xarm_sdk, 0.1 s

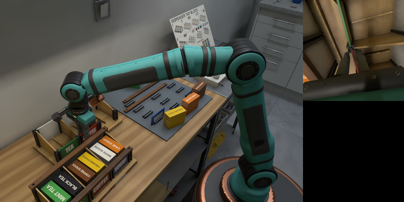R 637 502 67, 0 -1 -100, 100 5 0, 20. Camera 20 881 780, 48 -62 -62, -77 -64 5
arm.set_servo_cartesian([636.5, 502.3, 67.3, -179.8, 0.4, 93.1])
arm.set_gripper_position(158)

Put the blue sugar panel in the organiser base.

arm.set_servo_cartesian([625.4, 475.1, 116.6, -179.9, 0.4, 93.1])
arm.set_gripper_position(156)
